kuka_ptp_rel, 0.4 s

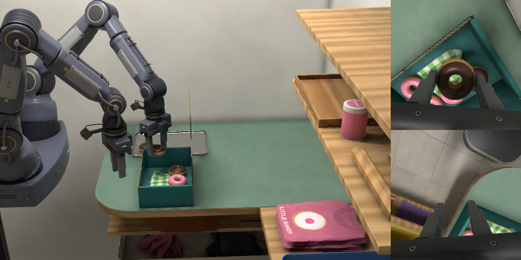R joints -18 22 -15 118 -21 43 -11, 387 -200 183, 0 0 -100, -50 87 0, 35. L joints -14 51 5 93 -33 47 1, 486 61 113, 0 0 -100, 66 75 0, 56. Torso joints 576. Base. Camera 605 -1617 1000, 1 90 -44, 100 -2 -2

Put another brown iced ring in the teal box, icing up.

L: PTP_REL {A1 -5.76, A2 4.65, A3 0.43, A4 -4.79, A5 1.05, A6 2.14, A7 4.63}
L: GRIP(53.1)
